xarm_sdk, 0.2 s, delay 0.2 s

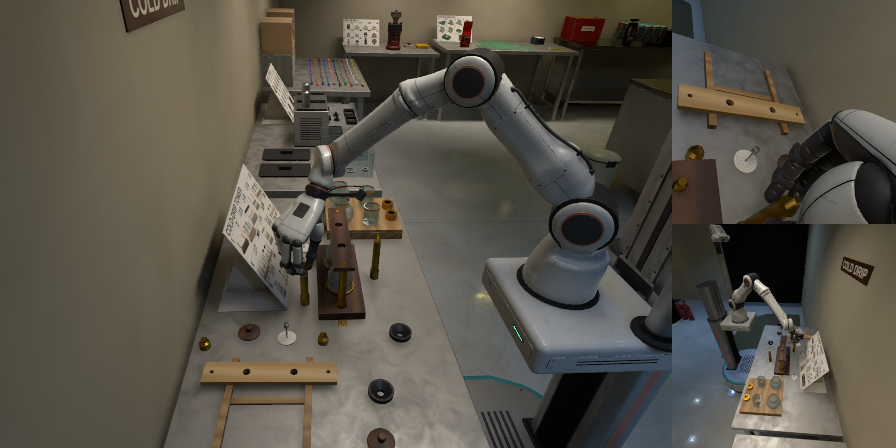R 631 -201 142, 0 -1 -100, 64 77 0, 12, tips 21 48 176, 34 82 178, 8 81 178, -14 57 87, -30 57 78. Base. Camera 618 702 840, -7 -85 -53, -100 6 3
arm.set_servo_cartesian([630.7, -201.5, 141.9, -179.7, 0.4, 140.3])
arm.set_gripper_position(77)
arm.move_thumb(21.5, 47.9, 176.1)
arm.move_index(33.9, 82.1, 177.9)
arm.move_middle(8.2, 81.0, 177.6)
arm.move_ring(-14.0, 57.4, 86.8)
arm.move_little(-29.8, 57.3, 78.1)
base.move(0.0, 0.0, 0.0)

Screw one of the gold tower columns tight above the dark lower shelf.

arm.set_servo_cartesian([622.5, -198.0, 223.8, -180.1, 0.5, 148.2])
arm.set_gripper_position(0)
arm.move_thumb(22.5, 65.0, 171.1)
arm.move_index(31.4, 73.1, 175.0)
arm.move_middle(8.6, 72.9, 173.5)
arm.move_ring(-13.9, 59.1, 80.4)
arm.move_little(-30.3, 59.2, 73.0)
